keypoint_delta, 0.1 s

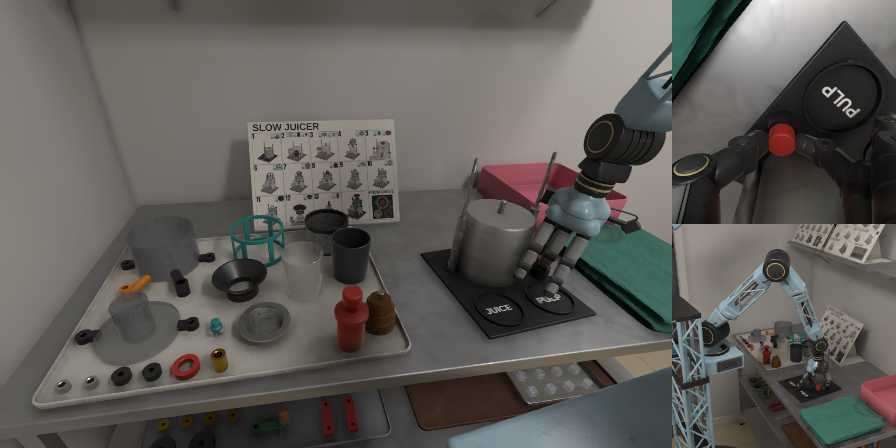R 470 438 602, -11 99 9, -62 0 -79, 22, tips 0 -26 174, 30 103 174, 0 19 177, -30 95 177. Camera 500, 1 51 86, 100 -1 0

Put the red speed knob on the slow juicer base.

R500498500491500488509499512t500525490i500505496m500461479
